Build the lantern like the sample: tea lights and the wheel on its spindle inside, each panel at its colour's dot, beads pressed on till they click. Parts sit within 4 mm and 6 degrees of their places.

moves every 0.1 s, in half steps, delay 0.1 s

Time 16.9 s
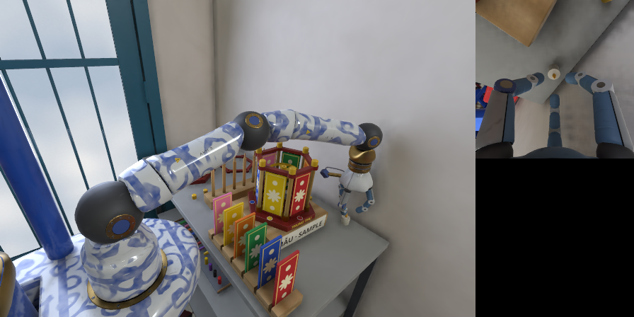C527 R593618398507600505577491563040t500472646i524514646m476514646e509548381

hold
hold
R500522500
R500544500
R500546500
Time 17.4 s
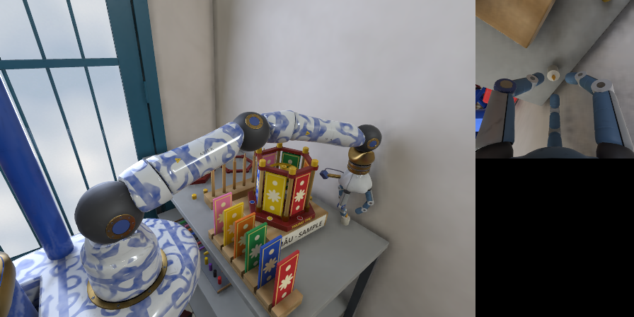C527 R593621399508600506578491562040t500472646i524514646m476514646e509549382

R500538500502500499500t500503500i498499500m502499500
R498524501t500508500i493496500m507496500
R500508500t500506500i495497500m505497500
Rt500504499i494497498m506497498
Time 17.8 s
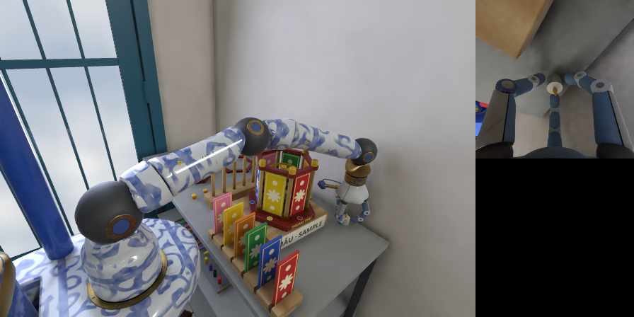C527 R593630399508600506578490562035t500476647i522513646m478513647e509552382

Rt500502500i499499500m501499500
Rt500504500i497498500m503498500
Ri498499501
R500496500t500501500i497498500m503498500
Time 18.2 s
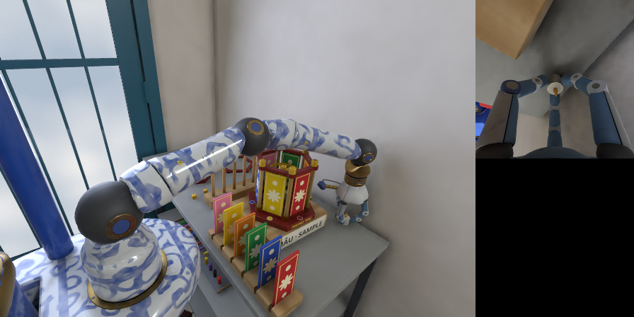C527 R593630399508600506578490562025t500480646i518510646m482510646e509552382

R500476500t500503498i496498498m504498498
R500448500t500508496i490494495m510495495
R497420500t500513494i485491491m515491491
R497400500i485491492
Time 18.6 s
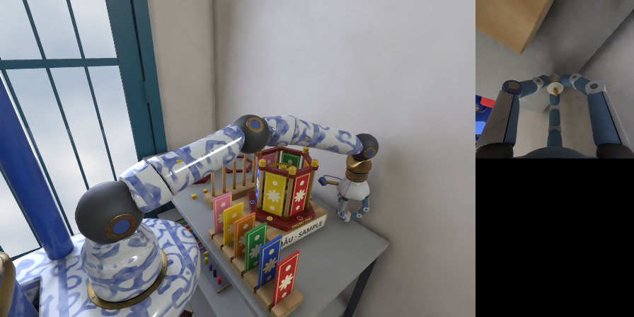C527 R593624399508599506578490562022t500482646i516509646m484510646e509549382

R495392504i485492492e496466488
R492394506498500501500
R484396515498498501500
R474398519m513491493
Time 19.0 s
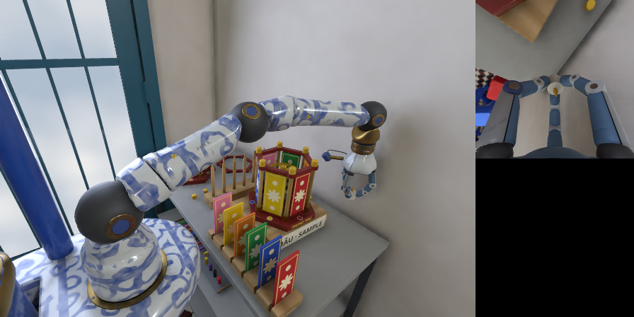C527 R592604400508599506577490562020t500483646i516509646m484509645e507541379

R463404528498498501500
R455412536498496501500
R445422544498494501500
R434434549498494501500
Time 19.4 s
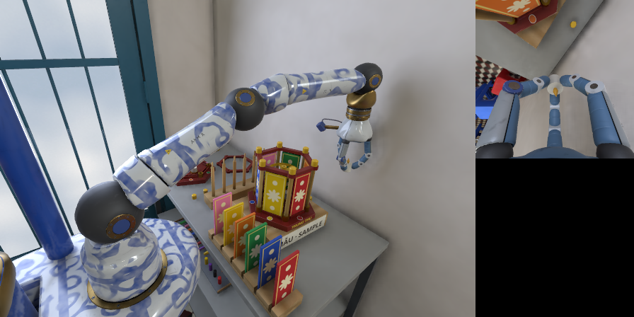C527 R584580406508600505576491564020t500483646i516509646m484509645e504533378

R425446554500494503500
R419458558500494503500e438468537
R414470559498492501500e430472540
R414480559498492501500e430474533
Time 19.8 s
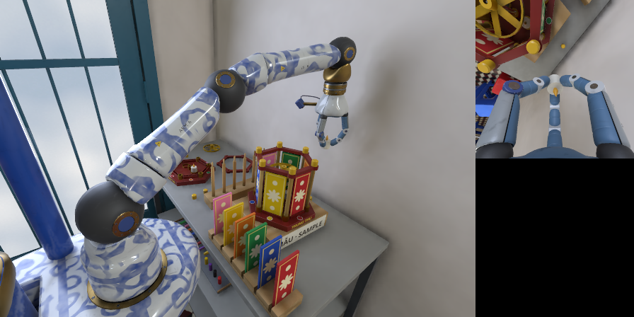C527 R568567418506600505573492568020t500483646i516509646m484509645e491524385

R413488558497492502500e432478529
R412494559497492502500e432480526
R409502558500494503500e431484522
R409506556500494503500
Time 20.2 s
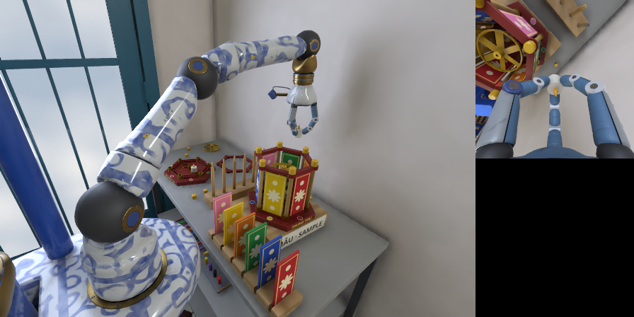C527 R551564429506600504569493572020t500483646i516509646m484509645e475519391

R409510556498492501500
R409514556497492502500
R411518554498494504500
R411522554500494503500e444504515
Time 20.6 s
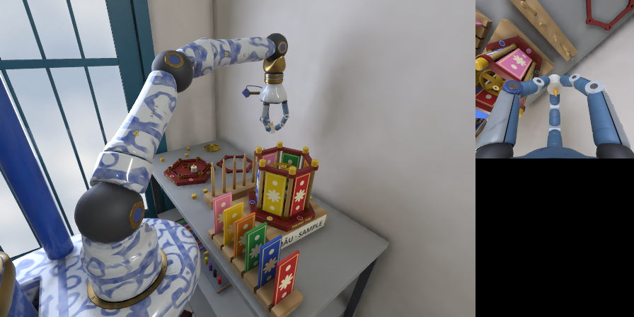C527 R530566442504600503565494576020t500483646i516509646m484509645e460516395

R408526551498492501500e441506514
R408528551498492501500e447508512
R410530550500494503500e451510512
R412532549500494503500e453512510
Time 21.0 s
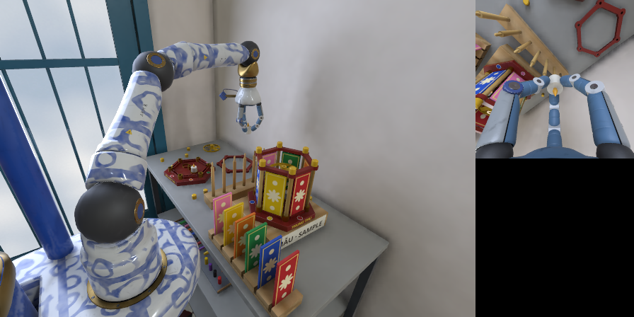C527 R508572455503600502561497580020t500483646i515509646m484508645e448518398

R412536549500494503500e454516509
R412538546500494503500
R412540543498494501500
R412544543500494500500i486491492m514493493
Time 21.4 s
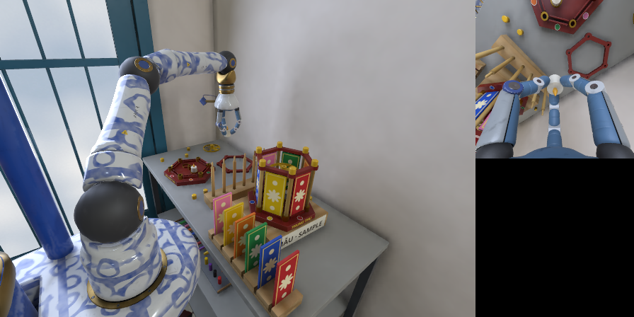C527 R488580466501600501557498582020t500483646i515509646m484508645e438521400

R414548542501494502500
R414550539500494503500
R418554537e465534514
R418560531501496502500e461538514
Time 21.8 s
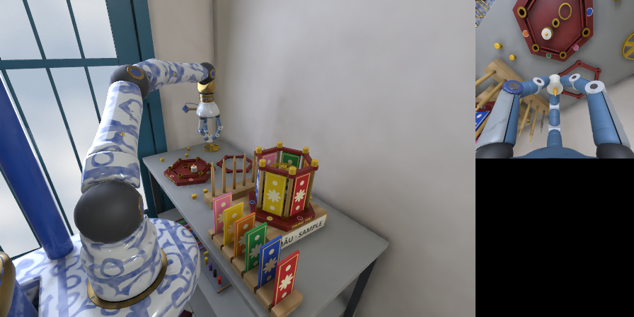C527 R471589474501600501554499584020t500483646i516509646m484508645e430526403

R420566527501494502500
R425572524
R435576516500496503500
R445574506
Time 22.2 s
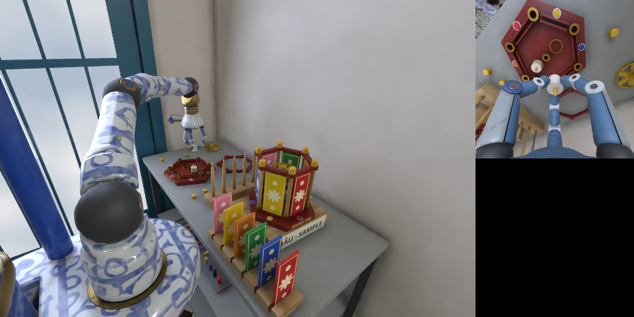C527 R451606481500600501551499586020t500483646i516509646m484508645e422535405

R463560500501498502500
R478542497
R490520497
Ri486490492m514494493
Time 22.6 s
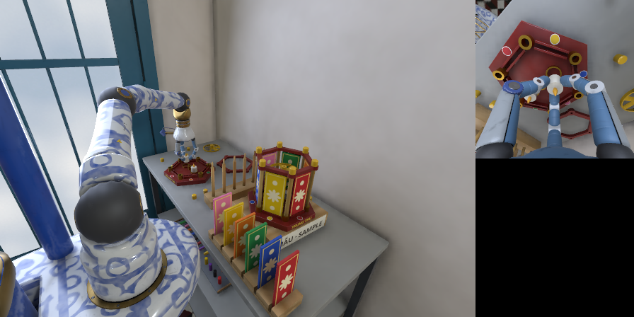C527 R442618482499600500549500587020t500483646i516509646m484508645e417540406

hold
hold
R500508500
R499516498
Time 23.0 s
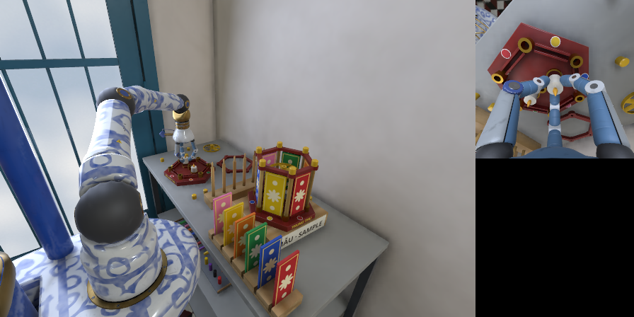C527 R441620482499600500549500587020t500483646i516509646m484509645e417540406

R499518498e492512503
R499516498
R500510500
hold
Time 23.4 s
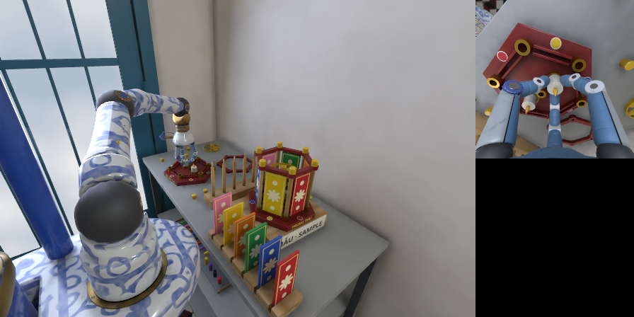C527 R441624482499600501549500587020t500483646i516508646m484509645e416542407

hold
hold
hold
hold
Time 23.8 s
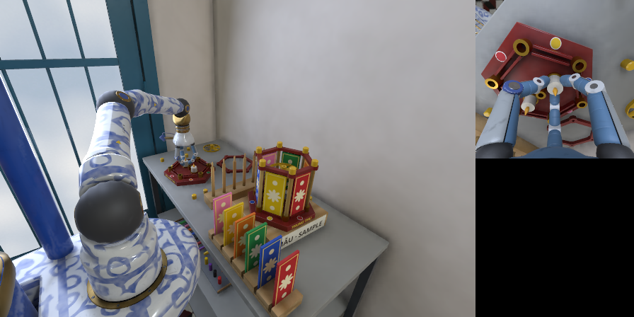C527 R441624482499600500549500587020t500483646i516508646m484509645e416542407

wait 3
R497502500t500506498i492496496m507496497
Rt500499500i499500500m501500500
R499502498i501500500m499501500
Rt500499500i502500500m499501500
Rt500498500i502500500m499501500
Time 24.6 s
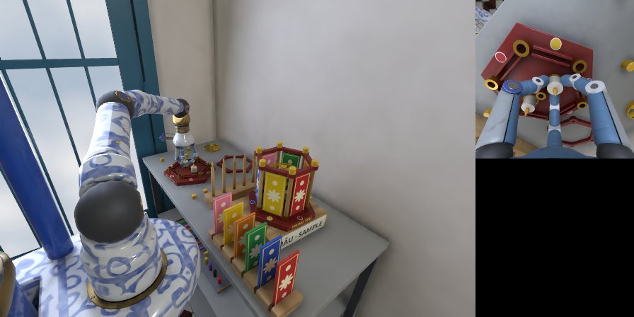C527 R441625482499600500549500587023t500481646i517510646m483510646e416543407

Rt500497500i502501500m499501500
Rt500496500i503502500m497502500
hold
Rt500498500
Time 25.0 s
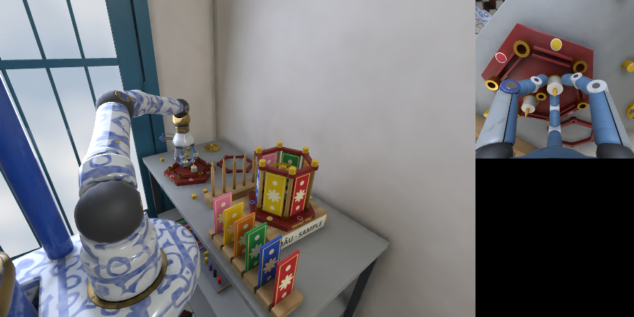C527 R441625482499600501549500587028t500478646i519510646m481511646e415542407

R500496500t500498500i502501500
R500476500i502501500
R506454498t500502501i498500501m501499501
R528436497500498500500t500504501i496499501m503498501
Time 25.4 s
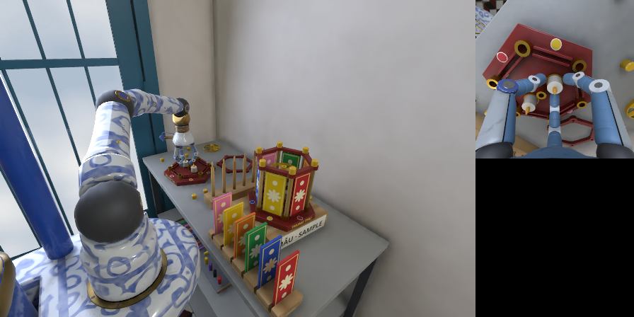C527 R441623482499600501549500587033t500475646i522512646m479512646e416541406

R554430495500494500500t500504500i496498500m504498500
R576436491500492500500t500504498i496498498m504498498
R588448487499490498500t500508497i491495496m509495496e541480502
R592456486499490498500t500500501i499500500m501500500e542486503
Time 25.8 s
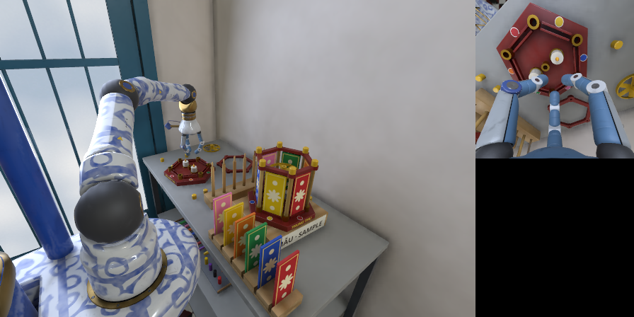C527 R451608480499600501546500589025t500480646i518510646m482510646e422534405

R594462485500490500500i502501502e550486503
R597466482502490499500t500496501e551486502
R597468480502492499500t500499500m498501501e553488500
R596468478499492498500i501500500e556492501
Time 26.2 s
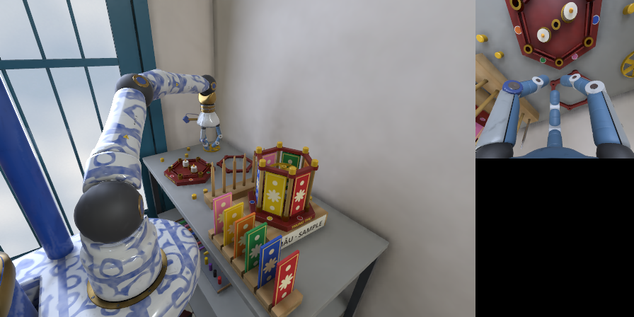C527 R472600477500600501539499592023t500480647i517510647m484510646e433531406

R596468478499490498500e558496501
R596470478500492500500
R596472475502492499500
R598474474502492499500
